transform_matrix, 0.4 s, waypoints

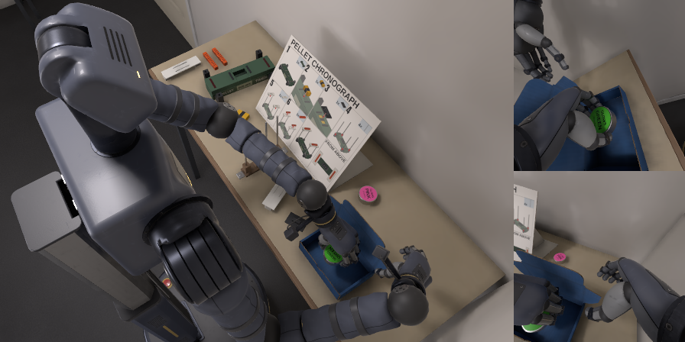R 462 -351 185, 0 42 -91, 100 0 0, 66, tips 15 6 124, 21 87 126, 4 87 125, -12 88 122, -27 90 109. L 386 -239 94, 0 0 -100, -27 96 0, 50, tips 16 -13 124, 20 -79 125, 4 -78 125, -12 -72 122, -27 -74 109. Base. Camera 57 -456 1146, 24 45 -86, 84 -54 -4
right matrix: 0.001 1.000 -0.002 0.462 0.907 0.000 0.420 -0.351 0.420 -0.002 -0.907 0.185; gripper: 0.066; thumb: 0.015 0.006 0.124; index: 0.021 0.087 0.126; middle: 0.004 0.087 0.125; ring: -0.012 0.088 0.122; little: -0.027 0.090 0.109
left matrix: -0.962 -0.275 -0.001 0.386 -0.275 0.962 0.003 -0.239 0.000 0.004 -1.000 0.094; gripper: 0.050; thumb: 0.016 -0.013 0.124; index: 0.020 -0.079 0.125; middle: 0.004 -0.078 0.125; ring: -0.012 -0.072 0.122; little: -0.027 -0.074 0.109
base: 0.000 0.000 0.000

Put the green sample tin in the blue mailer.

right matrix: 0.001 1.000 -0.002 0.461 0.907 0.000 0.420 -0.351 0.420 -0.002 -0.907 0.185; index: 0.021 0.088 0.126
left matrix: -0.961 -0.277 -0.003 0.387 -0.277 0.961 0.003 -0.238 0.002 0.003 -1.000 0.069; gripper: 0.035; thumb: 0.017 -0.036 0.120; index: 0.019 -0.067 0.123; middle: 0.004 -0.069 0.123
